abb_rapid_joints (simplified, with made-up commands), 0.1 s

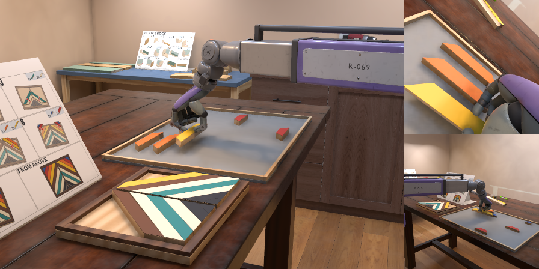R joints 23 89 130 9 -65 -23, 682 -223 37, -20 0 -98, 98 -3 -20, 4, tips 18 29 106, 18 62 104, 7 33 80, -8 30 73, -16 31 64. Torso joints 680. Base. Camera 227 983 392, 32 -91 -27, -94 -33 1
MoveAbsJ [22.7,88.7,129.6,9.5,-65.1,-23.2], v10, fine, tool0;
g_MoveTo 3.7;
Set_thumb [17.9,29.0,105.7];
Set_index [18.3,62.3,104.2];
Set_middle [6.7,33.1,80.2];
Set_ring [-8.0,30.0,72.8];
Set_little [-16.4,31.3,63.6];
Set_torso [679.6];
Set_base [0.0,0.0,0.0];

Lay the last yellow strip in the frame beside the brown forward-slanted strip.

MoveAbsJ [20.7,90.2,121.3,9.3,-67.2,-23.3], v400, fine, tool0;
g_MoveTo 0.0;
Set_thumb [17.7,37.6,100.8];
Set_index [20.2,55.1,100.7];
Set_middle [6.6,32.2,76.2];
Set_ring [-8.0,29.0,68.8];
Set_little [-16.4,30.3,59.6];
Set_base [-0.1,0.2,0.0];
